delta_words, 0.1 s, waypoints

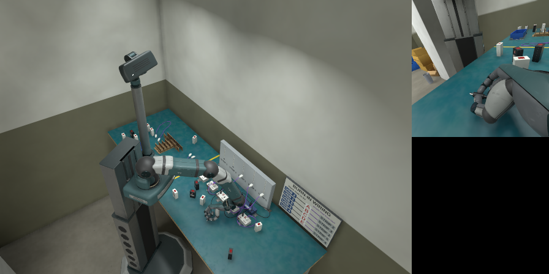R 31 1590 1066, -48 64 -59, -78 0 63, 0, tips 18 34 107, 19 54 109, 6 44 66. Base. Camera 1617, 1 65 76, 100 -1 0

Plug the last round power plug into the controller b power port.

R right 1 up 9 away 3 tipaway 0 open 1t501509495i503487492m500500501 B500500500
